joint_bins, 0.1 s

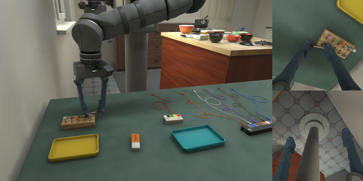R joints 109 -11 -96 102 -100 91 -148, 290 178 210, 0 0 -100, 78 -62 0, 124. L joints 16 87 -33 98 107 -84 -47, 403 581 37, 4 1 -100, 99 14 4, 37. Camera 486 1138 336, -36 -85 -39, -92 39 1

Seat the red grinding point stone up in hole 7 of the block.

128 128 128 128 128 128 128 255 128 128 128 128 128 128 128 106
